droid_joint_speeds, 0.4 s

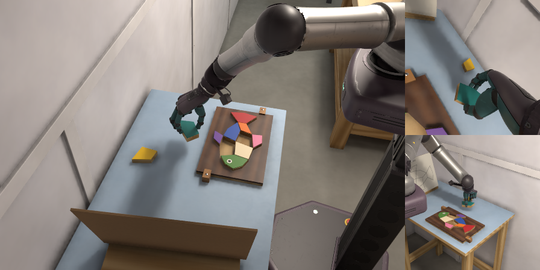R joints -43 81 -45 97 -45 -53 62, 565 133 74, 1 1 -100, 81 58 1, 43, tips 15 19 124, 23 75 125, 6 77 125, -10 43 56, -22 41 51. Torso joints 881. Base. Camera 204 923 909, 26 -66 -71, -92 -38 1

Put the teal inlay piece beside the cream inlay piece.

[-0.47, -0.03, 0.20, 0.69, 0.93, 0.14, -0.03, 0.71, 0.000, 0.000, 0.000, 0.000, 0.000, 0.000, 0.000, 0.000, 0.000, 0.000, 0.000, 0.000, 0.000, 0.000, 0.000, 0.000, 0.000, 0.000, 0.000]
